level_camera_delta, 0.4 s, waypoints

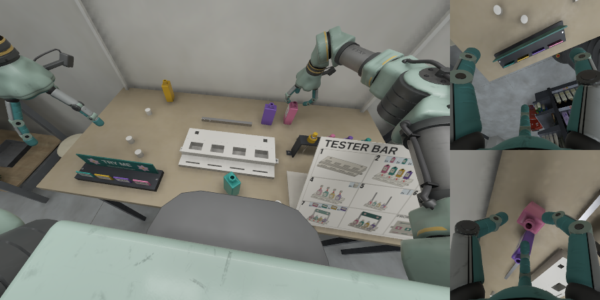R 315 434 583, 4 97 26, -20 26 -94, 62, tips 0 -39 147, 34 19 146, -34 19 146. L -407 291 300, 0 100 -1, 100 0 -6, 142, tips 0 82 147, 71 -41 147, -71 -41 147. Base. Head 9 55. Camera 1391, 0 82 58, 100 0 0

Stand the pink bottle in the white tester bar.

R498546502500500500501t500500500i500501501m500501501 L500500500
